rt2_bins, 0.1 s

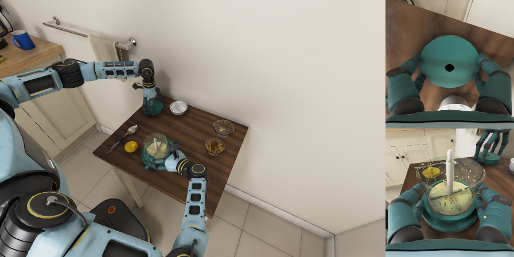R 427 -111 41, -1 96 -30, 100 1 0, 89, tips 19 -51 131, 19 54 132, -19 58 131, -19 -57 132. L 602 148 28, 0 0 -100, 87 50 0, 94, tips 21 54 131, 19 -56 131, -19 -54 132, -19 54 132. Base. Camera 190 -484 679, 51 42 -75, 67 -74 3

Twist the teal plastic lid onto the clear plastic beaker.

0 128 128 128 128 128 128 85 128 128 128 128 128 128 128 128 128 128 128 128 121 118 137 128 128 128 75 128 128 128 128 128 128 128 128 128 128 128 128 128 128 128
